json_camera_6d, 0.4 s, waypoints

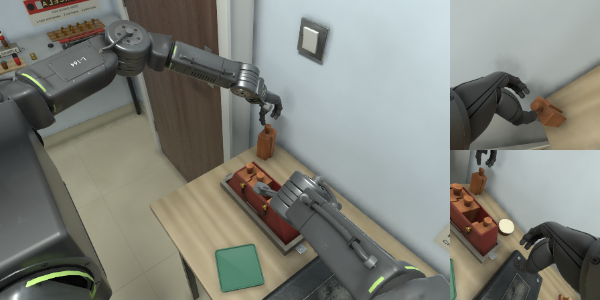R 176 141 637, 3 70 71, 69 -53 49, 29, tips 12 18 104, 20 61 106, 5 60 105, -9 34 55, -18 32 50. L 136 -96 948, 3 70 71, -74 50 -46, 35, tips 12 -16 104, 20 -64 105, 5 -63 105, -8 -34 56, -18 -32 50. Base. Camera 1550, -3 -70 -71
{"right": {"position": [0.176, 0.141, 0.637], "rotation": [-0.722, -0.476, 0.502, 0.691, -0.531, 0.491], "gripper": 0.029, "thumb": [0.012, 0.018, 0.104], "index": [0.020, 0.061, 0.106], "middle": [0.005, 0.060, 0.105], "ring": [-0.009, 0.034, 0.055], "little": [-0.018, 0.032, 0.050]}, "left": {"position": [0.136, -0.096, 0.948], "rotation": [0.675, 0.512, -0.531, -0.737, 0.498, -0.457], "gripper": 0.035, "thumb": [0.012, -0.016, 0.104], "index": [0.020, -0.064, 0.105], "middle": [0.005, -0.063, 0.105], "ring": [-0.008, -0.034, 0.056], "little": [-0.018, -0.032, 0.050]}, "base": [0.000, 0.000, 0.000]}

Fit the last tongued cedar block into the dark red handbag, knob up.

{"right": {"position": [0.176, 0.141, 0.638], "rotation": [-0.722, -0.476, 0.502, 0.691, -0.531, 0.490], "gripper": 0.030, "thumb": [0.012, 0.019, 0.104], "index": [0.020, 0.061, 0.106], "middle": [0.005, 0.060, 0.105], "ring": [-0.009, 0.034, 0.054], "little": [-0.018, 0.032, 0.049]}, "left": {"position": [0.136, -0.066, 0.980], "rotation": [0.675, 0.511, -0.531, -0.737, 0.498, -0.458], "gripper": 0.036, "thumb": [0.012, -0.015, 0.104], "index": [0.020, -0.064, 0.105], "middle": [0.005, -0.064, 0.105], "ring": [-0.008, -0.034, 0.055], "little": [-0.017, -0.032, 0.050]}, "base": [0.000, 0.000, 0.000]}
